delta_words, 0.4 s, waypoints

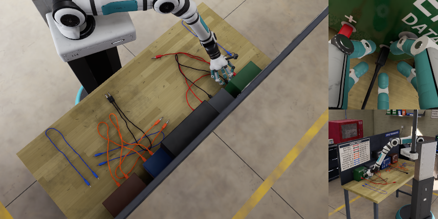R 390 1294 598, 50 66 -56, -85 24 -47, 47, tips 0 -31 147, 28 -9 146, 18 25 147, -19 26 147, -31 -10 147. Base. Camera 1351, 4 95 31, 100 -4 0

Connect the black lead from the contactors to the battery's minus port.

R left 21 up 33 away 21 tipaway 0 open 1t500500500i506497501m500500500r500499499l501500499 B500500500
